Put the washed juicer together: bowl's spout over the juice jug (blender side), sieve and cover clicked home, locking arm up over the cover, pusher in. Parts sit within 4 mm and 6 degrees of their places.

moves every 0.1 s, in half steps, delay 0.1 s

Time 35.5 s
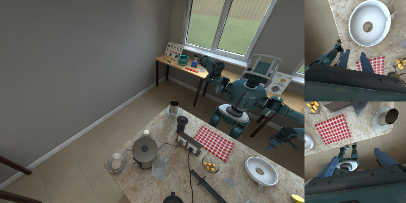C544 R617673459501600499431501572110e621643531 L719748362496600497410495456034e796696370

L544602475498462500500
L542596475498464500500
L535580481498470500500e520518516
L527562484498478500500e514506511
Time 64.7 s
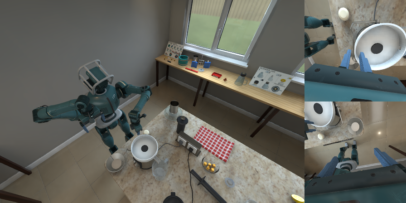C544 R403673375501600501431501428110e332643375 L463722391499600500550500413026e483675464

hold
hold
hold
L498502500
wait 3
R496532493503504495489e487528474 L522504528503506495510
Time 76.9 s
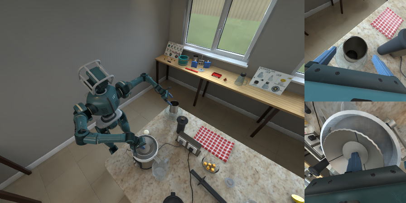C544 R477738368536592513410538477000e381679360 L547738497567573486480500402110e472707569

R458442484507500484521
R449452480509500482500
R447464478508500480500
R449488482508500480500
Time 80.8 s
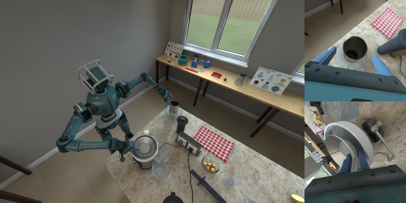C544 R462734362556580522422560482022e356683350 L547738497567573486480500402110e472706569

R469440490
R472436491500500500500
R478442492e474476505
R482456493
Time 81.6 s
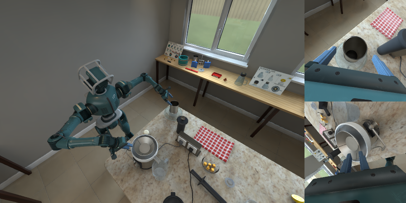C544 R455718359556580522422560482022e349678351 L547738497567573486480500402110e472706569

L502502500
L508512498
L516524497
L524538495
L529544494
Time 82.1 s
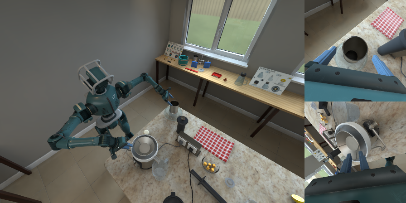C544 R455718359556580522422560482022e349678351 L549741496567573486480500402110e474705568

L533544493
L535542493
L533540493
L531534494
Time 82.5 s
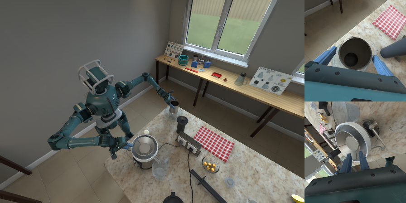C544 R455718359556580522422560482022e349678351 L556751495567573486480500402110e478703564

L524524495
L514516497
L506506499
hold
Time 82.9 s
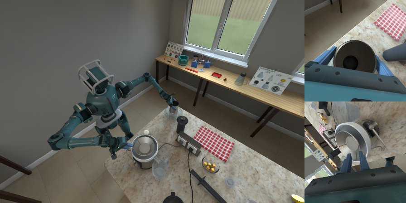C544 R455718359556580522422560482022e349678351 L560755494567573486480500402110e481702562

hold
L500500500500500500460
L500500500500500500460
L500500500500500500460
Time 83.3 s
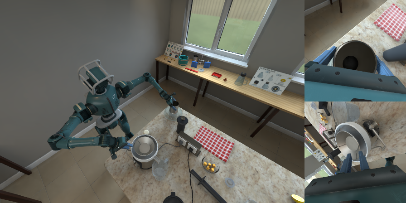C544 R455718359556580522422560482022e349678351 L560755494567573486480500402101e481702562

L500500500500500500460
L500500500500500500460
L500500500500500500490
L500500500500500500490
L500500500500500500490
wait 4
R485514497511506506496 L500464500
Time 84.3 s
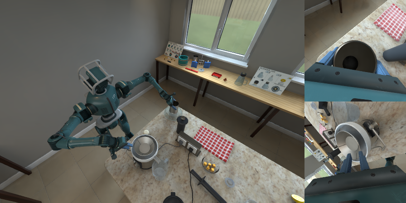C544 R455718359556580522422560482022e349678351 L560755494567573486480500402093e481702562

R468530492525512511493 L497428495500502500500
R459538490533516514500 L483404475500508498500
R459536490533516514497 L463404456500512498500
R462536491533516512500 L447416439500516498500
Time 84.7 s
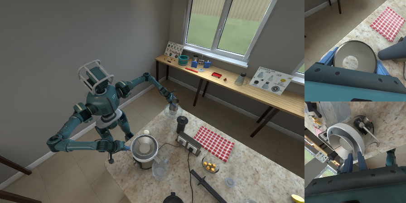C544 R448724358552579533416555502012e344683350 L557739490566574483475500403093e480701562

R464538491533516512497 L437430427498516498500
R465540491533514512500 L431438420498516500500
R468540492535514509500 L431438420500518500500
R473542495534514507500 L431440420500518498500e522468467
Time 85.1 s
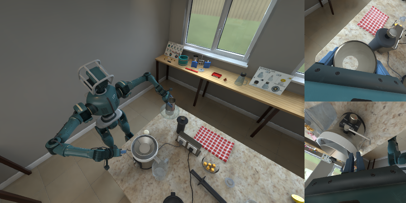C544 R441732356550574546414545523008e340689349 L543726475563574476464500407093e484698558

R477544496534516507500 L429440420498518498500
R481544498534516507500 L429438422498516498500
R485546497534516506491 L429442422500516500500
R492548500533514504500 L429440420500516500500
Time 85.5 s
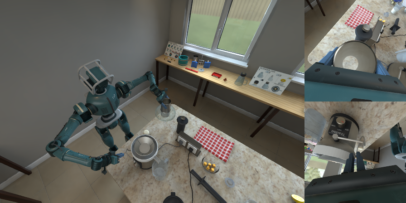C544 R436742355553563557415532543004e337696348 L528714459560573468453500412093e489690550

R496548501535514503500e502530500 L429440422500518500500e520444445
R498548502535514503500 L429440422500518498500e515440440
R500546502535516501500 L432440424500516498500e512442436
R502548502535516501500 L429442422498516500500e509444433
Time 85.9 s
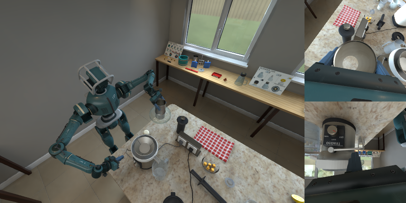C544 R436752356558549565420518558000e338704348 L514703442556573461443500418093e493678537

R502548502535516501500 L429440422498518500500e503444432
R503548504535514499500 L429440422500518500500e498444429
R502542502532514498500 L430442424500516498500e491446426
R502528500520510498500 L428440425500516498500e488448427
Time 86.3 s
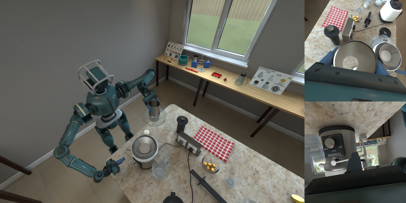C544 R437762356565532569427502568000e340713349 L499691426550574455433500426093e493666522

R500510500508504498500 L430442424498518500500e484452428
L431444420498518500500e479454425
L436450415498516498500e474460420
L444464405500516498500e473470414
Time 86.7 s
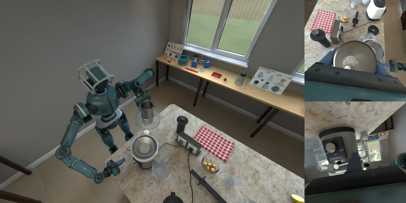C544 R437763356567529569428500570000e340714349 L485680410545573449425500434093e489657505

L455478397500518500500e474482411
L470500392500518500500e478496411
L486518389500516498500e482510412
L499532390500516498500e485522415
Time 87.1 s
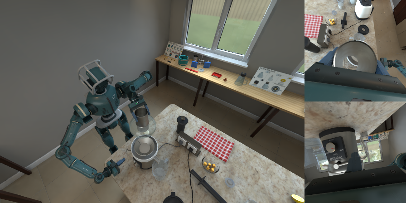C544 R437763356567529569428500570000e340714349 L478679387538573444417500444093e484655486

L505540393498516500500e486530421
L508550405498516500500e489536433
L509558423500514500500
L505562454500510500500
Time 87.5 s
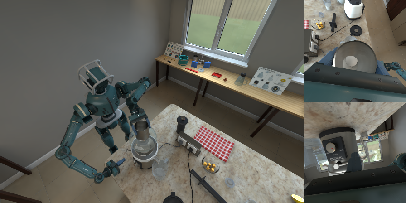C544 R437763356567529569428500570000e340714349 L478689367531573440411500454093e481662472

L503560483500506500500
L502538500
L503512504
hold
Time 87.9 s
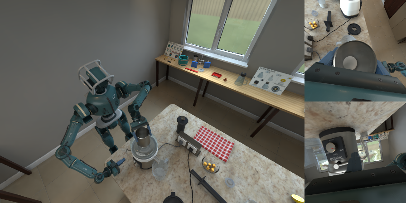C544 R437763356567529569428500570000e340714349 L479698364530573439410499456093e483666470

hold
L502500498504500501500
L505500493509500502500
L504500489513500506500
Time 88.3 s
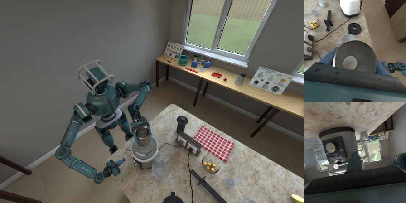C544 R437763356567529569428500570000e340714349 L479698364529576441410500456093e482666468

L506502487513500506500
L502508489
L503512493
L505512495500500500500
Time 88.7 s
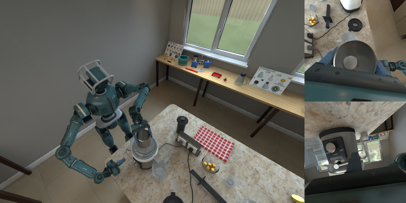C544 R437763356567529569428500570000e340714349 L480700361527580446410500456093e479668464

L506506491
L504504491
L501504496498500498500
L498504502493500497500
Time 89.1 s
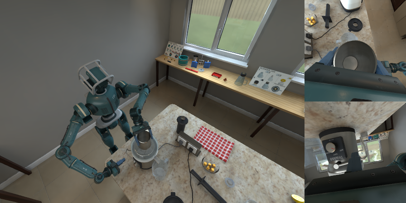C544 R437763356567529569428500570000e340714349 L481702360527580446410500456093e479669463

L497502507491500496500
L498504509489500496500
L498504509489500496500
L495504507491500496500
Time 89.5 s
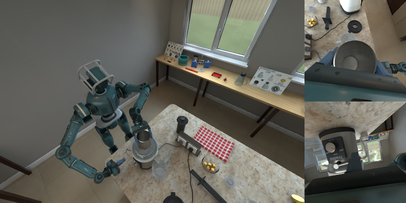C544 R437763356567529569428500570000e340714349 L480703362529575441410500456093e482669467

L497502505493500495500
L498502502
hold
hold
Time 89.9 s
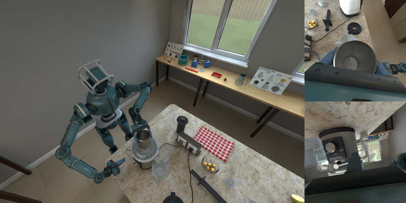C544 R437763356567529569428500570000e340714349 L480703363530573439410500456093e483668469

L500498500
L498494502
L499494504
L497496507
L497506505
L499518504
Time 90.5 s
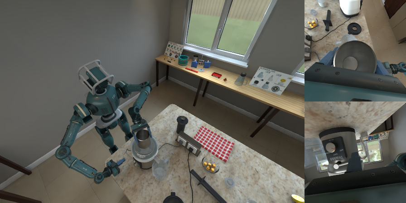C544 R437763356567529569428500570000e340714349 L479703363530573438410500456093e484668470

L498526502
L500536502
L500536500
L500534502
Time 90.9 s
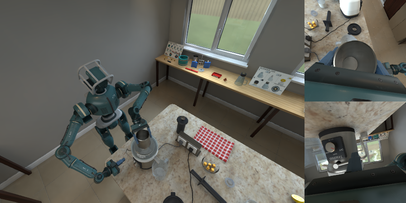C544 R436763356567529569428500570000e340714349 L479703363531572438410500456093e484668470

L500522502
L500508502
L500498502
L499492504
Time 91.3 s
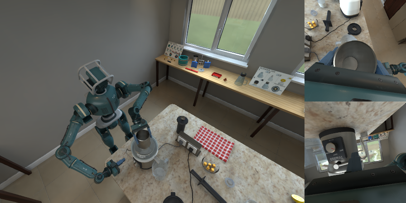C544 R437763356567529569428500570000e340714349 L479703363530572438410500456093e484668470

L499490504
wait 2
L499494504
L500500502502502500517
hold
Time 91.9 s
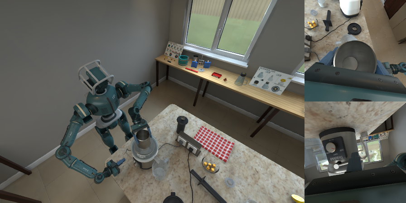C544 R437763356567529569428500570000e340714349 L479703363530572438410500456095e484668470

L498508502502500502500
R500502500
L498504502
L496492509
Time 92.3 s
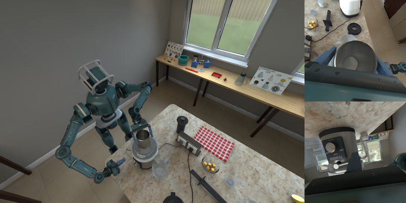C544 R437763356567529569428500570000e340714349 L479703363530573438410500456110e484668470

L491480518
L487470525
L484462532
L481454538
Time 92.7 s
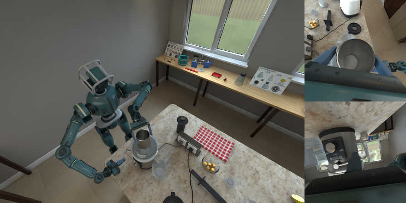C544 R437763356567529569428500570000e340714349 L477699367530573438410500456110e484665473

L480452541e498468533
L481456536
L487466529
L493482516
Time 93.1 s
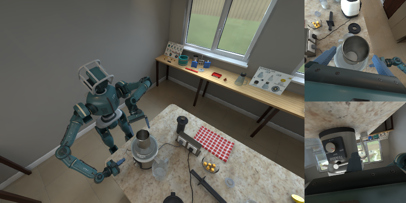C544 R436763356567529569428500570000e340714349 L473689375530573438410500456110e484660479

hold
hold
hold
R512506510 L524482520498496498496
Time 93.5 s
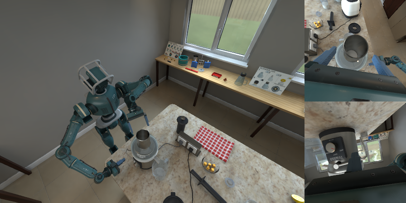C544 R437763356567529569428500570000e340714349 L473688377530573438410500456110e484659480

R525514524 L551464541495494497491
R538518537 L573454559493492497500
R541516543498498500500 L580462566493490497496
R526494538 L585484567491488496500
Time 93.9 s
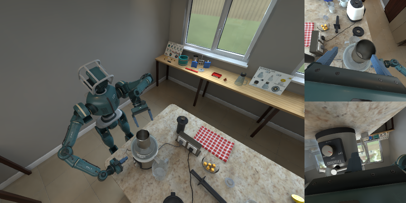C544 R443766362566530569428500569000e344717349 L486680387535569437413500451097e488660492

R505466527 L585510567491488496495
R493444516 L585536567493488495500e528532580
R494434509 L580550566493488495496
R500428502 L578558564493488493500
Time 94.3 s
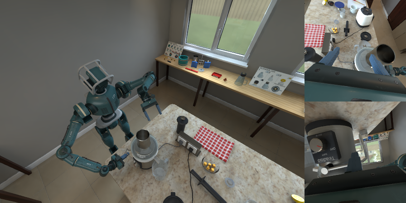C544 R444757366566530569428500569000e340712349 L503685401543564436417500444088e494666508

R505428495 L578560564493490493495
R514430489e504468497 L578560564493490495500
R521432482e514470497 L578560564495488495496
R527438472e524472497 L576558564495488493500
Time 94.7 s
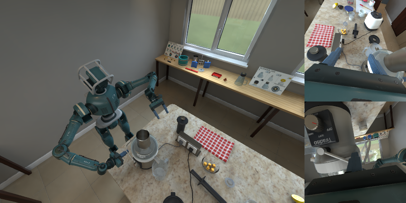C544 R446743364566530569428500569000e341705348 L520698414550559437422500438079e497676523

R528446466 L576560564493488493497
R527456462 L578558564493488493500
R523468463 L578558564493488495500
R520478466 L578558564495490493500
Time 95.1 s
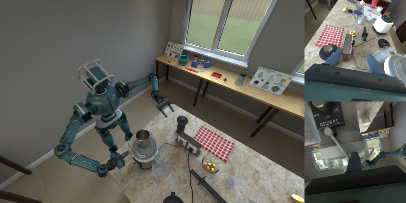C544 R452733357566530569427500569000e347702348 L536710427558553438427500431076e496687536

R517484470 L578558564495490493500
R509488472 L573556561495490493500
R500488471500502500510 L569552558495490493500
R485484466502502500507 L558544548495490495500
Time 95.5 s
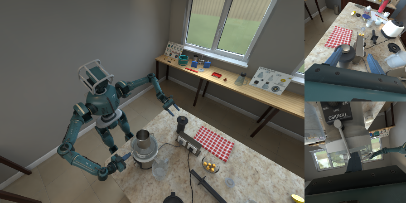C544 R454730351566530569428500569000e352702348 L551721440565548441432500426076e493694544

R471476465505500497540 L546534538495492497500
R459456457512500489540 L525520522
R452436452517500482540 L508508509500498498500
R449424449520500480540
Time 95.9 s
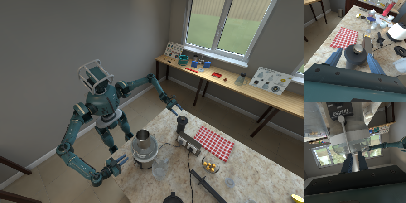C544 R446721342568520570428500569027e348702348 L558726445568545442435500424076e492696546

R449424449520500480540e489496498
R457432456519498482540 Le500494498
R466446464516498487540
R482470481509500492540
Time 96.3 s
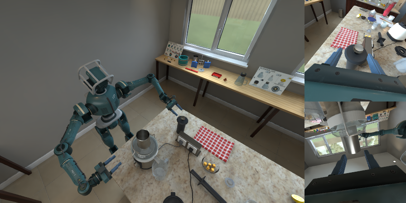C544 R437707333569502572428500569063e347702348 L558726445568545442435500424076e492696546

R495490493504500497540 L500500500
R500500500500500500538
R502500502500500500500
R500500502
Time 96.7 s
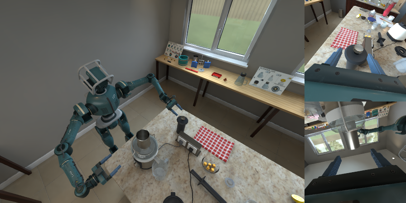C544 R436706332569500572428500569099e347702348 L558726445568545442435500424076e492696546

hold
L502502498
L504506489
L508512478
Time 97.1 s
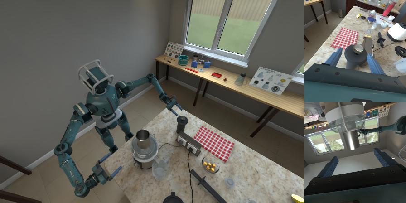C544 R436706332569500572428500569110e347702348 L558727444568545442435500424076e492695546

L514518467
L521524461
L528526464
L533524469
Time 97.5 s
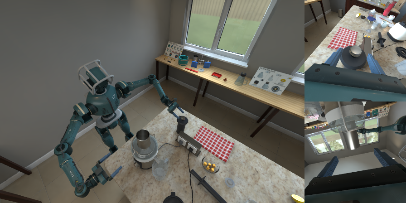C544 R436706332569500572428500569110e347702348 L562731437568545442435500424076e496695538

L531520473
L528518476
L521514482
L512508489
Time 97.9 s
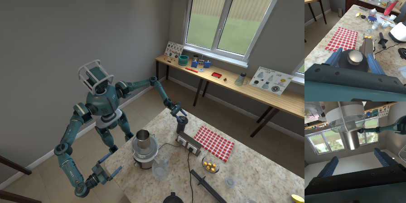C544 R436706332569500572428500569110e347702348 L568735432568545442435500424076e499696530

R500500500 L507504496
hold
hold
L498500500500500500460
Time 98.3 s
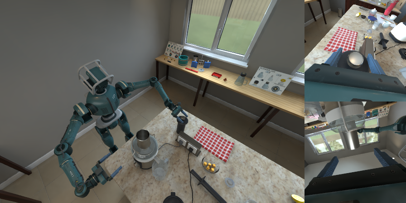C544 R436706332569500572428500569110e347702348 L569736431568545442435500424076e499696529

L498500500500500500460
L500498500500500500460
L502500500500500500460
L500500500500500500460
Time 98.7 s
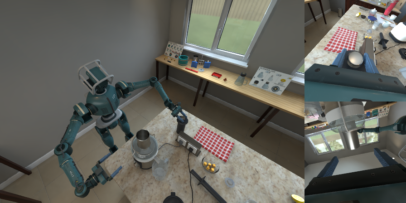C544 R436706332569500572428500569110e347702348 L569736431568545442435500424044e499696529

L500500500500500500460
L500500500500500500490
L500500500500500500490
L500500500500500500490
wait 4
L500466500
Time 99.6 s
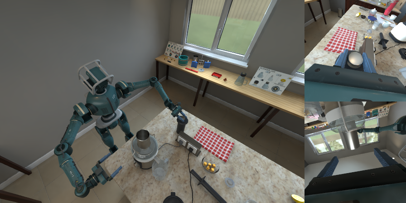C544 R436706332569500572428500569110e347702348 L569736431568545442435500424042e499696529

L500430500
L498398498500502500500e493456507
L491390496500504500500
L480386492498506500500
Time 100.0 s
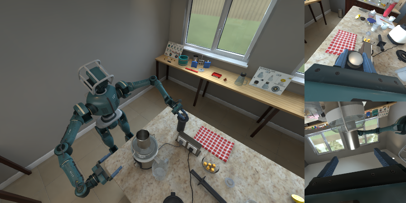C544 R436706332569500572428500569110e347702348 L569721431567546442435500424042e498689531

L467394488498506500500
L452400485500508498500
L439406481500508498500
L431408479500508500500
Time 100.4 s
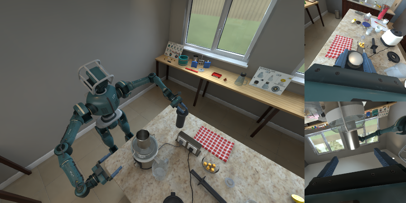C544 R436706332569500572428500569110e347702348 L561699429564546439431500428042e496683532

L429412480498508500500e490464500
L427414480498508500500
L427416480500508500500
L426414478500510500500
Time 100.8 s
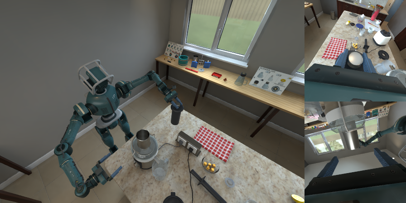C544 R436706332569500572428500569110e347702348 L545681425561546435427500432042e494675531

L428414478498510498500
L428414478498508498500
L426414478500508500500
L426414476500508500500e482450473
